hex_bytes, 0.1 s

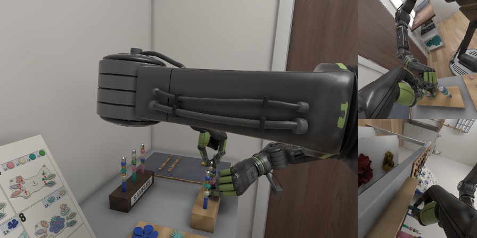R 106 334 584, -89 38 26, -29 -1 -96, 0, tips 16 37 124, 18 57 125, 6 45 63, -10 43 56, -22 42 51. L 101 251 587, 1 100 0, -99 1 -14, 0, tips 16 -35 124, 24 -54 126, 6 -48 124, -10 -43 56, -22 -42 51. Base. Camera 404, 1 21 98, 100 -3 0

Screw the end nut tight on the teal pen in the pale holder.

800800800800800800FFF8008008008008008008008008008008008008008008007FA8008017F87FA8FFFFF7FE7E87F0800800800800800800800800800800800800800800800
